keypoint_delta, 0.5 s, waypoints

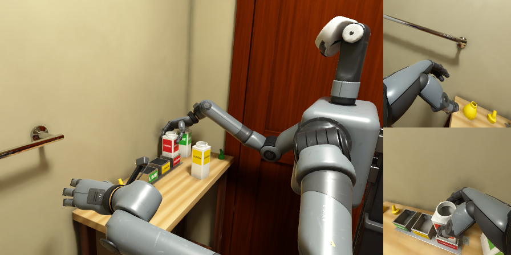R -79 397 1144, -29 75 -59, -90 0 44, 53, tips 17 11 124, 27 81 124, 6 81 125, -16 81 121. L -238 363 615, -25 52 82, 97 19 17, 69, tips 17 -4 124, 27 -89 125, 6 -90 125, -16 -91 121. Base. Camera 521, 1 28 96, 100 -4 0

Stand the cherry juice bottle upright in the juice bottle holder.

R500502499488500506512500494t500502500i500500500m500500500 L500500501512490506501499504t500500500i500500500m500500500r500500500 B500500500
